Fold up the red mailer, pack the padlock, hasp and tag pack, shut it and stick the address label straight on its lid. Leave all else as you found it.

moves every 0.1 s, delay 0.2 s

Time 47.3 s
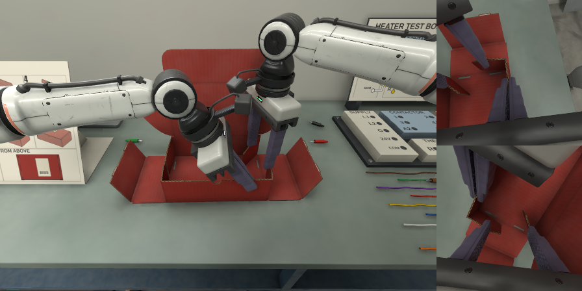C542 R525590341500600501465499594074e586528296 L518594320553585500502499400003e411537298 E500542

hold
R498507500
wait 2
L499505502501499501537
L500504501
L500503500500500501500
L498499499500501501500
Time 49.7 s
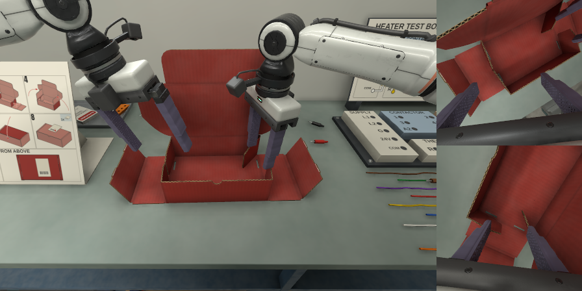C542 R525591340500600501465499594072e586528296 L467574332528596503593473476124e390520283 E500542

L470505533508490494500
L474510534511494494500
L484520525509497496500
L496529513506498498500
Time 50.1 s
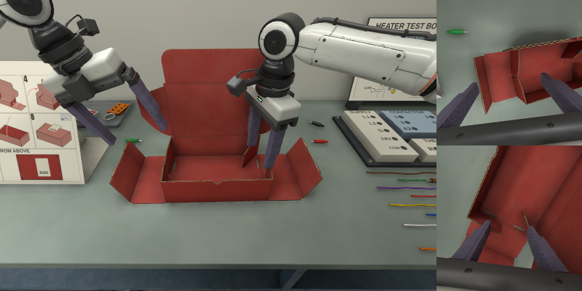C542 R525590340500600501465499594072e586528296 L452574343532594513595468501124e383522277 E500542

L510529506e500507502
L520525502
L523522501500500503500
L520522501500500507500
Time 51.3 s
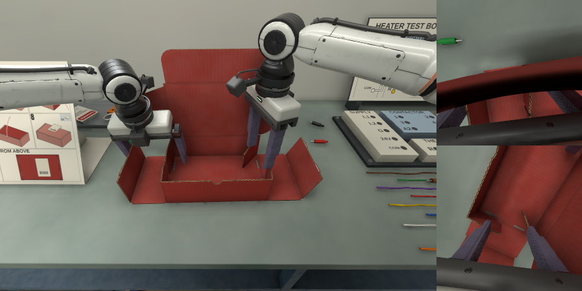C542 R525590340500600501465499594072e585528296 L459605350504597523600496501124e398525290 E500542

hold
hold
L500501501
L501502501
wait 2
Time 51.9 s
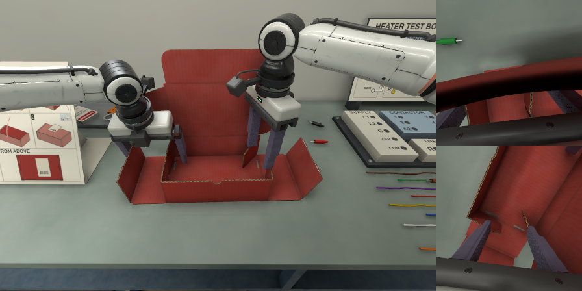C542 R525591340500600501465499594072e586528296 L459605350504597523600496501124e398526290 E500542

hold
L501504500499500500500
L503508499
L505506500
L506501501
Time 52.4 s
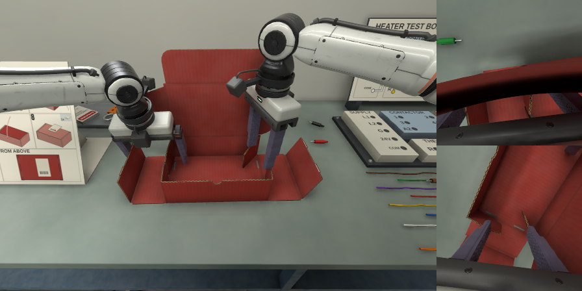C542 R525591340500600501465499594072e586528296 L460606350504597522600496501124e398526291 E500542

L505492501500500497500
L506484501500500493500
L507480501501500489500
L508479501501500486500
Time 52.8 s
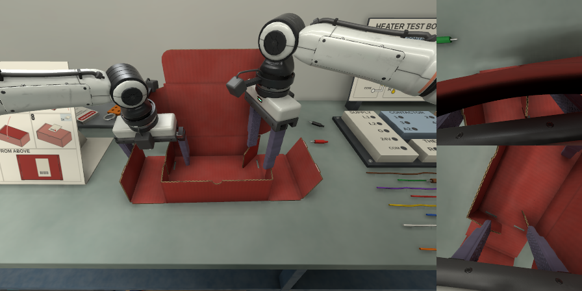C542 R525590340500600501466499594072e586528296 L461606350504597522600495502125e399526291 E500542

L509479501500501484500
L509479500500501483500
L509479500501500482500e480505484
L509478500501500481500e481507484
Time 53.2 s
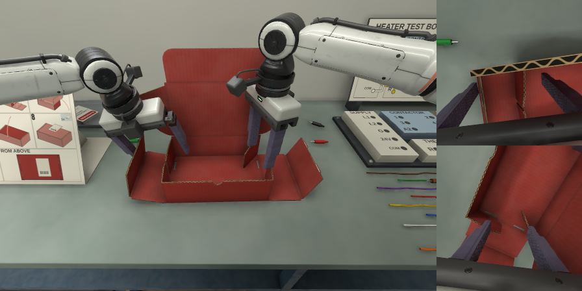C542 R525590340500600501466499594072e586528296 L462598350522595522597477502125e392527286 E500542

L511478501500501480500e483510485
L511480501500501480491
L511483501500500480500
L511486501501500480479
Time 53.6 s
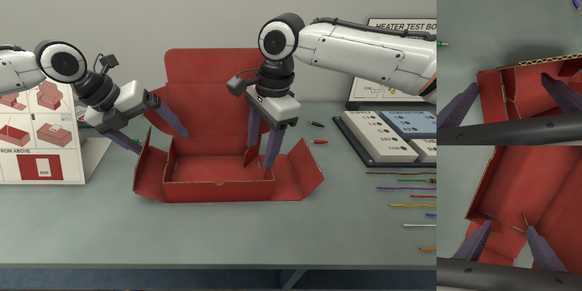C542 R525590340500600501465499594071e586528296 L465588350545586523588453501125e384530280 E500542

L512491500500500480500
L513496500500500480467
L513503500500500485500
L511509500500500492487
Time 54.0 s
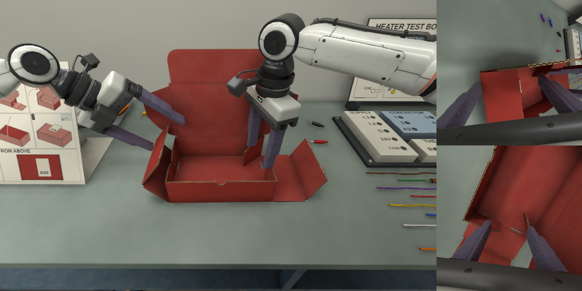C542 R525591341500600501465499594071e586528296 L468581351567570524572431501103e378536274 E500542

L509515500499500499500
L505516500499501504487
L502514500499501509500
L500510501500500512500
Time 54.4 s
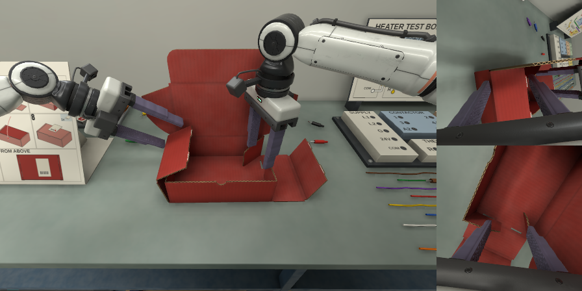C542 R525591341500600501465499594071e586528296 L471582350575562524563423501075e377541273 E500542

L500506501500500508500
L500502501500500503500
Re499504501 Le500495500
hold
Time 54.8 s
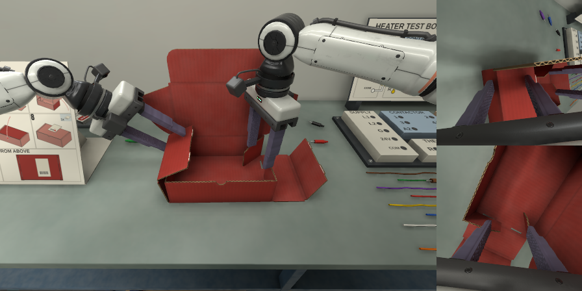C542 R525590340500600501465499594071e585528296 L472586350566572523573432501062e380538276 E500542

hold
R501507498499501500490 L506501501501500502500
R502507498499504500500 L510503501502499504500
R503507498499506500500 L510506501504498510500
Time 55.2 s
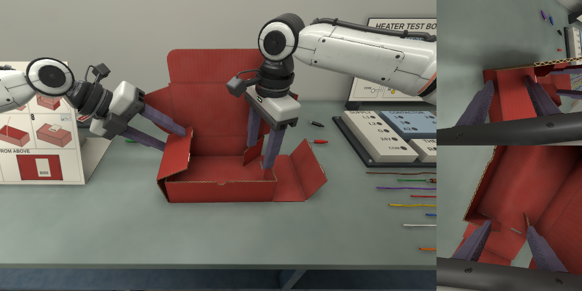C542 R525591340500600501465499594071e586528296 L472586350565572523574433501062e380536276 E500542

R504508497498506500500 L506509501506496515494
R505507498498506501500 L504510501507495516500
R505507498499507500500 L503511501508495516500
R505508498499507500500 L502511502509496517500
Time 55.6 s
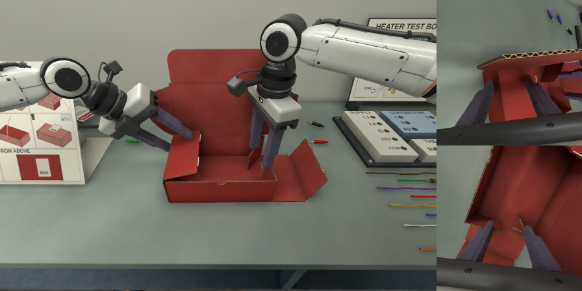C542 R526591340500600501472499596060e587528295 L475588350554579530583444500062e384532280 E500542

R505509498498506500500 L502512502509497516489
R505509498498506500500e503500499 L501514503509497516500e521488514
R505509498499506500500 L501515502509497516500
R506509498499506500500 L499514503510497515500
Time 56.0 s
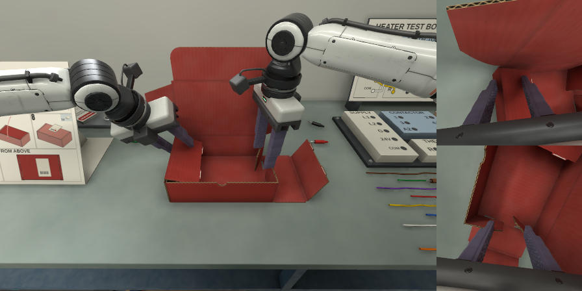C542 R528590339499600501481499598060e589529295 L475592351530584545594467499047e390525285 E500542

R506509498498507499500 L497513503512498515481
R505510497498507499500 L496512504513499514500
R504510498499506500500 L498511503514499511500
R505510497499506500500 L494510504515499507500
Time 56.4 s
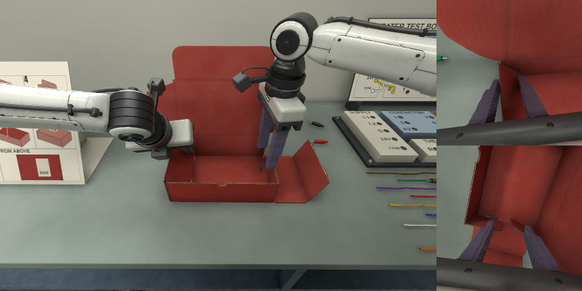C542 R529590339500600501490499599060e590527294 L474598352508580560600490500030e400523291 E500542

R504510497498506500500 L491508504515499503490e501510503
L490507503509499501490e497508500
R502510498 L492506503503499501490e499505500
L491506503500498501489
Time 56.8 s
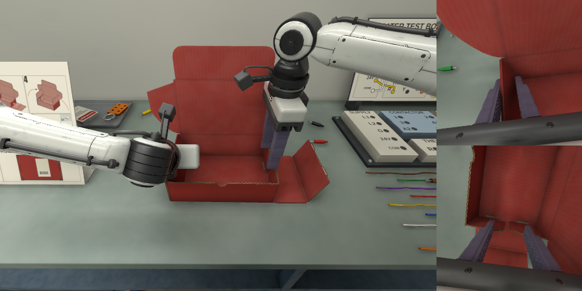C542 R531590339500600501499499600060e591527293 L473599353501564577600500499023e405526294 E500542

R501510498 L492505502
L491505502
L490506502
L491511502499498502497
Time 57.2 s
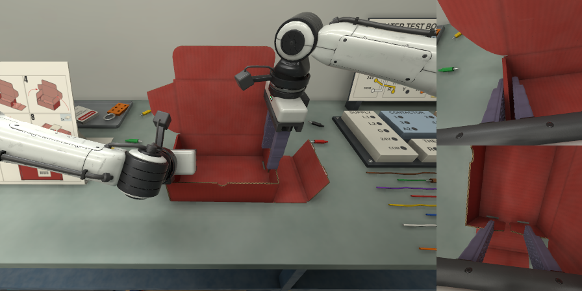C542 R531590338499600501499499600060e591527293 L472600353502561579600499498013e403527293 E500542

L492517502499498502497
L493522502
L494524502498498502496
L494526502498498502509
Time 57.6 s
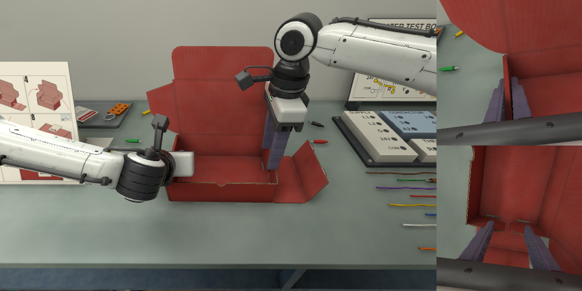C542 R531590338500600501499499600060e591527293 L471602353502560580600499498010e403529294 E500542

L494531502
L494531502
Le507513505
hold
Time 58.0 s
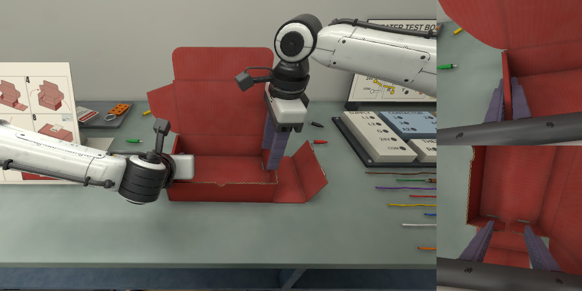C542 R531590339500600501500499600060e591528294 L471605354502562579600499497010e402531294 E500542

hold
hold
hold
hold
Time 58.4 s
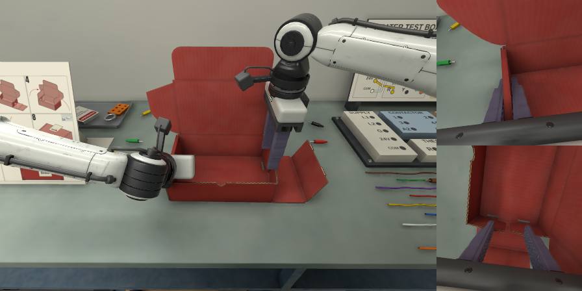C542 R531590339500600501500499600059e591528294 L471606353502565576600500498010e403529294 E500542

R501492500
R501476500498503500540
R503473502499512502540
R506483501497522503540e506489495
R509492501495529504540
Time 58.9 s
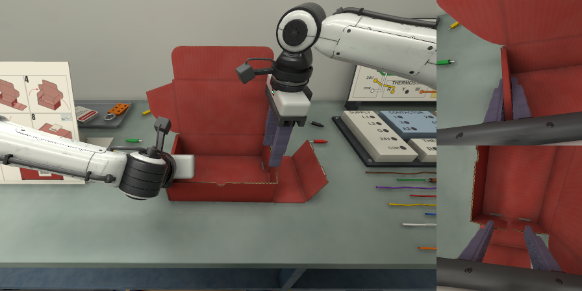C542 R531585338500600500501500600061e591525294 L471606353502565576600500498010e403529294 E500542

R509495501495533504540
R509497500495534504528
R509497500495534505500
R509497501495534505500
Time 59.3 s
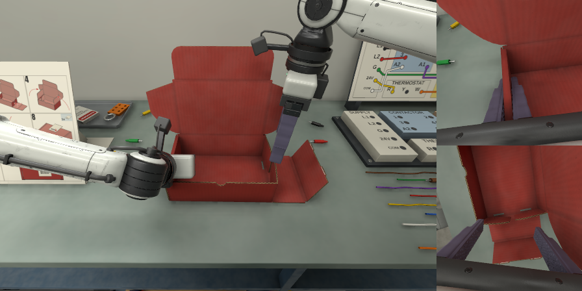C542 R535579337493600496541506591101e595523291 L471606353502565576600500498010e403529294 E500542

R509497502495534504500e515498490
R509497502495534504500e515496489
R509496502495533505500
R511497503495532505500 L494521505
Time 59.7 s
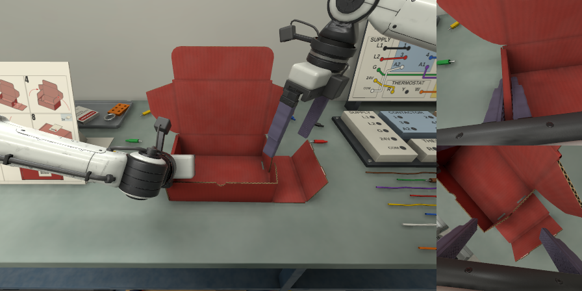C542 R539577336484599496581516557125e602523287 L471606353502565576600500498010e403529294 E500542

R511498506497530505500
R513500514501524506500
R516503522506517507500
R518507528509511508500
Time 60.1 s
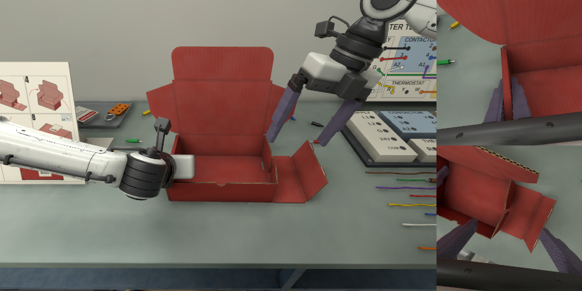C542 R544574336475597501596525511125e609524281 L471606353502565576600500498010e403529294 E500542

R518511530511506507500e517510484
R511521524509503505500
R501530514505502503500
R490531507502501501500
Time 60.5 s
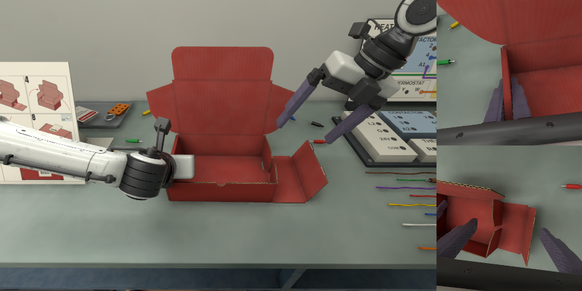C542 R551576346466592518594535497125e617528274 L471606353502565576600500498010e403529294 E500542

R481526504
R478524503500500496500
R480523503500500492500
R486526503500500488500
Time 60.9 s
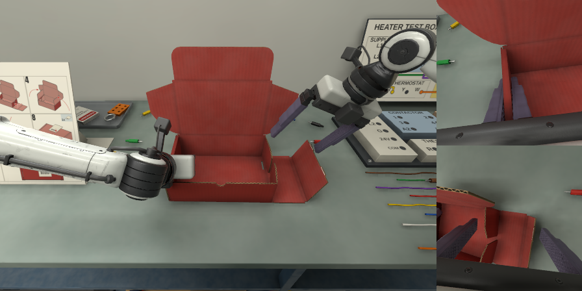C542 R548588349464590523593538497125e617533275 L471606353502565576600500498010e403529294 E500542

R494529503499500484500e477493520
R497530503499500482500
R497527503500500483500
R498518502500500490500
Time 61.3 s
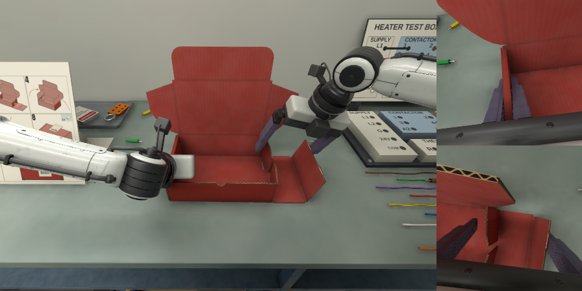C542 R542599349480595523598521497125e609532283 L471606353502565576600500498010e403529294 E500542

hold
R500503502499500499500
R500502502
hold
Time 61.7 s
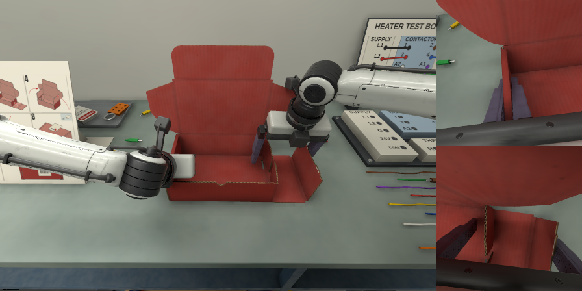C542 R541605350496597523600505497125e602531288 L471606353502565576600500498010e403529294 E500542

hold
hold
R499503503
R499504504
R499504503
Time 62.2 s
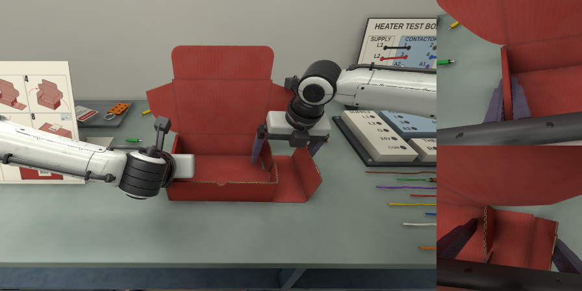C542 R541605350496597523600504497125e602531288 L471606353502565576600500498010e403529294 E500542

hold
hold
R497506503
R494508503
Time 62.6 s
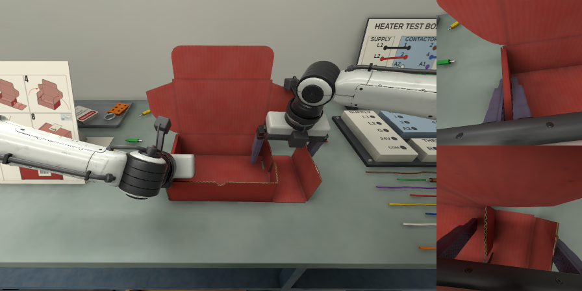C542 R541606350496597523600504497125e601531289 L471606353502565576600500498010e403529294 E500542

R493506503
R493501503500500501500
R493494503500500504500
R494486503500500507500
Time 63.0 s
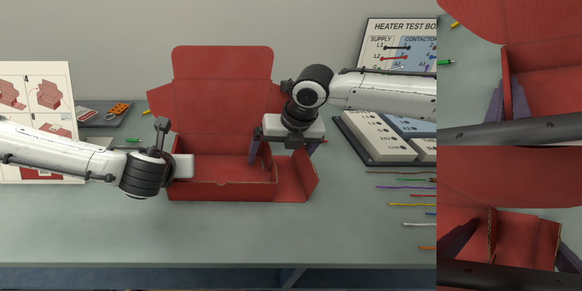C542 R539607350497597523600504497125e600532290 L471606353502565576600500498010e403529294 E500542

R493482503500499511500
R492481502500499514500
R492481502500499516500
R491480502500500517500
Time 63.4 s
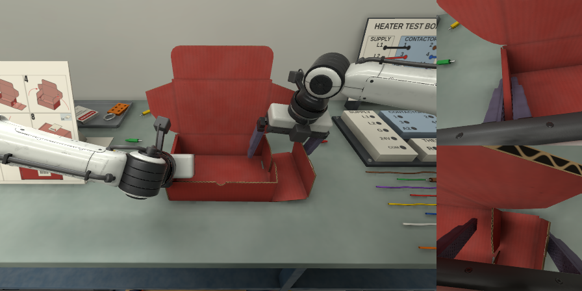C542 R538601350486596523599515497126e603531287 L471606353502565576600500498010e403529294 E500542

R490480502500500518500 L494521505505498501500
R489480502500499519500e517506485
R488481502500499520500e515507486
R489482503500500520491e515510485
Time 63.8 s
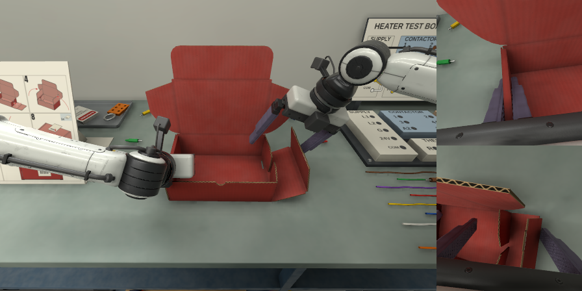C542 R537593350467591524594535497126e611533281 L471606353502565576600499498010e402529294 E500542

R491485503500500520500
R491487503500500520479 L494521505
R490491503500500519500
R490495503500500518471
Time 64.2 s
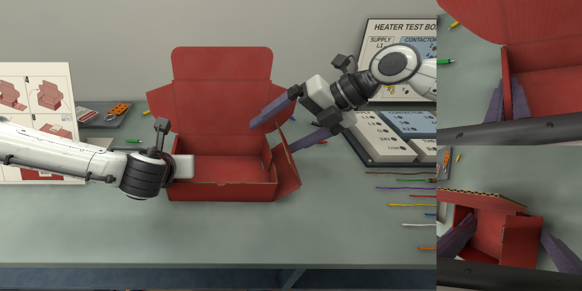C542 R533584350439576524578563498125e617538275 L471606353502565576600499498010e403530294 E500542

R491500503500500513500
R493505503500500507486
R494509503499500500500
R497511503499500495486
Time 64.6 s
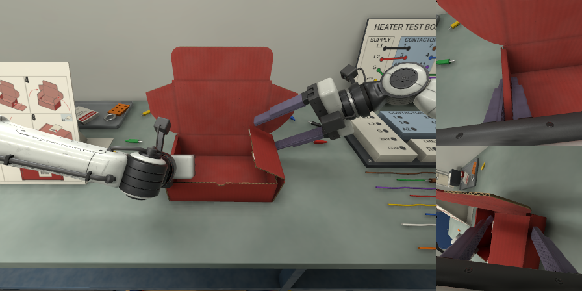C542 R529582350424560525562579499081e620544271 L471606353502565576600499498010e403530294 E500542

R499512502499500490500
R499512502499500487500
R499509503500500491500
hold
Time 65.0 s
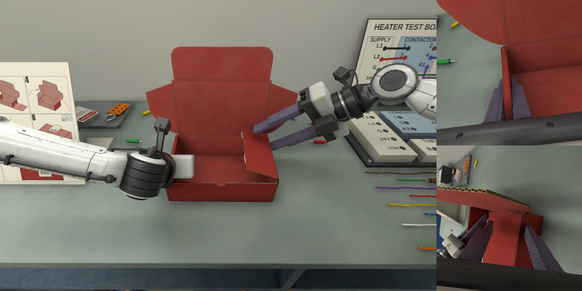C542 R528585350430568524569572498063e619544273 L471606353501565576600499499010e403530294 E500542

hold
hold
R498506503502502494500e499490502
R497509503505504487493
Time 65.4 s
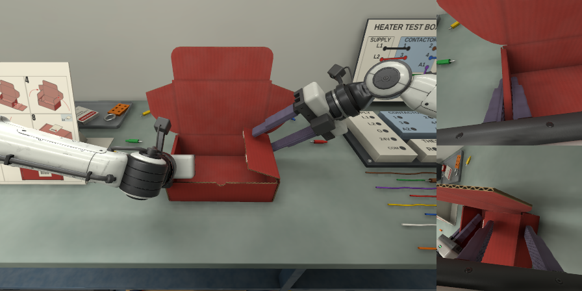C542 R528586350434571525573568498063e618542274 L471606353501565576600499499010e403530294 E500542

R496509504506504484500
R496510504506504484500
R498512504507504485500
R498513504507504485500
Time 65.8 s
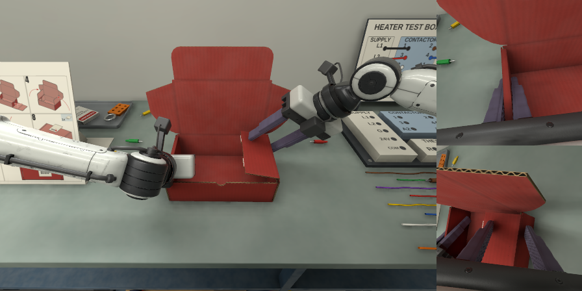C542 R527589351450580533585553499063e616537277 L471606353501565576600499499010e403529294 E500542

R497514504507504486500
R498514504508503486491
R500515504509503486500
R498516505509502486500
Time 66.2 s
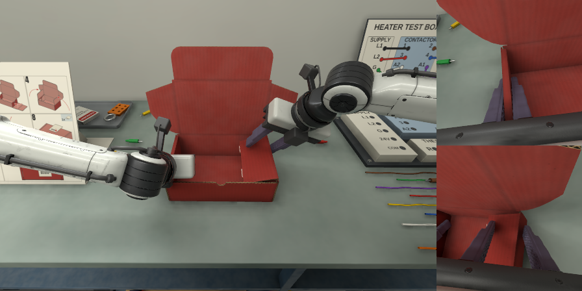C542 R528593351472584546595532498050e611532281 L471606353501565576600499499010e403530294 E500542

R499516505509501486500e483498513
R501515505510501487480e483499512
R503513506512501489500
R498512505513500492500
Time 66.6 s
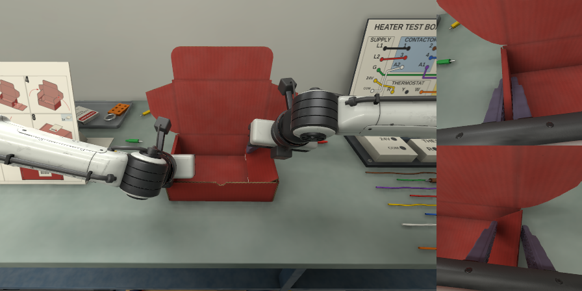C542 R528597352493580560599510498039e603530287 L471606353501565576600499499010e403529294 E500542

R501512506513500496500
R504511506513500499490
R506511505507500500490
R505510504501500500490
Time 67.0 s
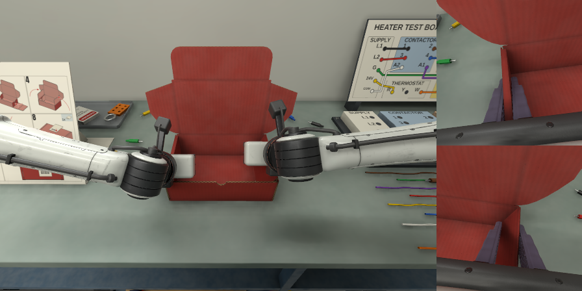C542 R530599354501565576600500498026e599533290 L471606353501565576600499499010e403530295 E500542

R505509504499501500490
R506510504498501500490
R507510504498501499490
R507510504498501499491
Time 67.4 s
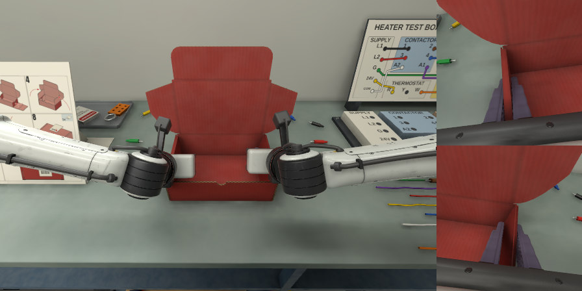C542 R531600354500560580600501499022e601536290 L471606353501565576600499499010e403530295 E500542

R506514504e500501500
R505519504
R504525503
R504527503
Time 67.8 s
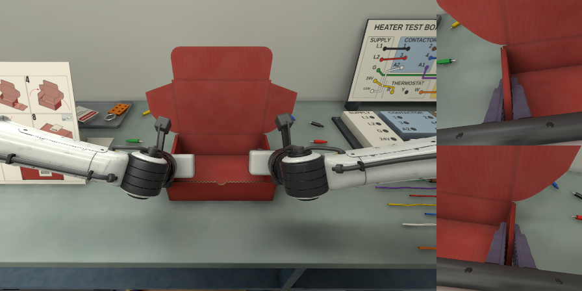C542 R532601354500560580600501499012e602536289 L471606353501565576600499499010e403530295 E500542

R504528503
R503530504
R504527505
R500504504500500500500 L500504504499500500500
